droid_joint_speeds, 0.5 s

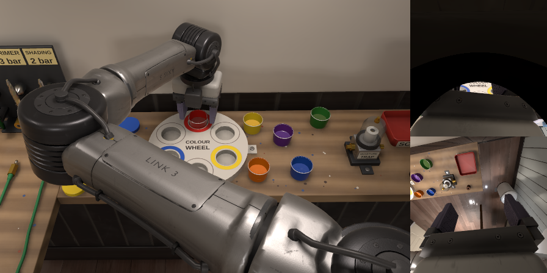R joints 111 37 -87 107 -69 100 -107, 459 -139 309, 0 0 -100, 0 -100 0, 94. L joints 90 59 -102 96 -92 78 -157, 530 378 49, 0 1 -100, -23 -97 -1, 56. Torso joints 460. Base. Camera -66 379 637, 66 -2 -75, -4 -100 -1

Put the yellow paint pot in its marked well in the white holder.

[0.00, 0.00, 0.01, 0.00, 0.00, 0.01, 0.00, 0.00, 0.09, -0.25, -0.02, 0.18, 0.03, 0.05, 0.07, 0.40, -0.003, 0.000, 0.000, 0.000]
